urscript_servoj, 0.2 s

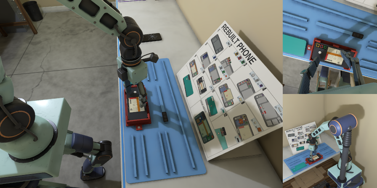R joints -54 16 -33 124 12 43 162, 373 158 52, 0 0 -100, 52 -86 0, 87. Torso joints 306. Camera 369 -263 578, 4 63 -78, 99 -11 -3
servoj([-0.9446, 0.2732, -0.5691, 2.1726, 0.2155, 0.7451, 2.8305])
rq_move(95)
set_torso([0.306])

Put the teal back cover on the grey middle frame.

servoj([-0.9612, 0.2818, -0.5016, 2.1149, 0.1919, 0.7832, 2.6928])
rq_move(98)
